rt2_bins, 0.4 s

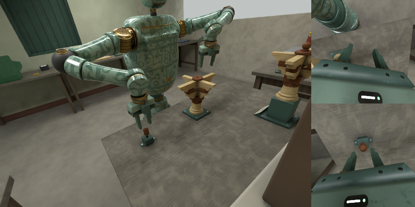R 351 -385 119, 0 0 -100, 12 99 0, 42. L 329 175 239, -18 12 -98, 57 82 0, 60. Base. Camera 788 -666 510, -67 55 -50, 68 72 -11

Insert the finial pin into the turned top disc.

0 128 129 118 127 129 126 157 128 128 128 128 128 128 116 128 128 128
